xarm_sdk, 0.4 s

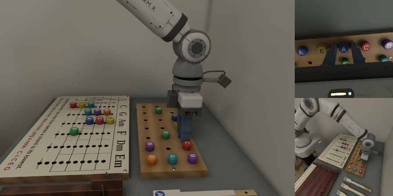R 705 50 15, 0 0 -100, 0 -100 0, 34. Camera 571 -434 305, 8 93 -37, 100 -7 2
arm.set_servo_cartesian([705.5, 49.7, 14.8, 179.9, 0.2, 0.0])
arm.set_gripper_position(260)

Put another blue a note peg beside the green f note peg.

arm.set_servo_cartesian([705.7, 49.7, 14.3, 179.9, 0.2, 0.0])
arm.set_gripper_position(90)
